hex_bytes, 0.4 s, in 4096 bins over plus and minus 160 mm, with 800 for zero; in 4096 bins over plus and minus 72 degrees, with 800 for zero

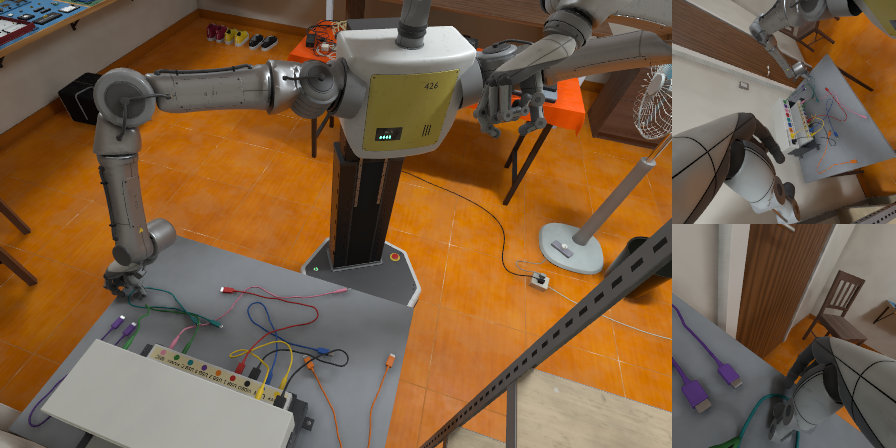R -521 920 510, -2 97 -24, -100 0 9, 11, tips 17 31 122, 18 70 123, 7 47 80, -11 43 72. L 302 358 511, 11 86 -49, 99 -8 8, 16, tips 16 -28 122, 17 -73 124, 7 -47 80, -11 -43 71. Base. Camera 923, 3 76 65, 100 -4 0

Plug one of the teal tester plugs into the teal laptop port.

802803805800800800F7280E8417FD80B7D17F98008008008008008007FE7FC802800800800D85800800800800800800800800800800800800800800800
